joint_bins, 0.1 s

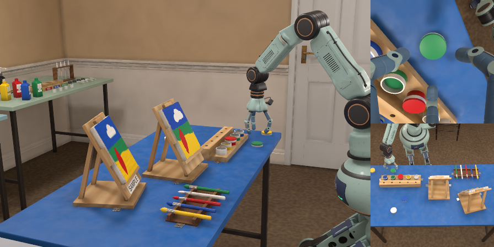R joints 40 22 105 10 46 -151, 344 -307 76, -1 0 -100, -25 97 0, 69, tips 0 -42 147, 37 22 146, -37 21 146. Torso joints 177. Base. Camera 427 1634 608, 12 -96 -25, -99 -12 -1

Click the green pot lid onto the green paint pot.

128 128 128 129 128 127 123 128 128 128 128 128 128 128 128 128 128 128 128 128
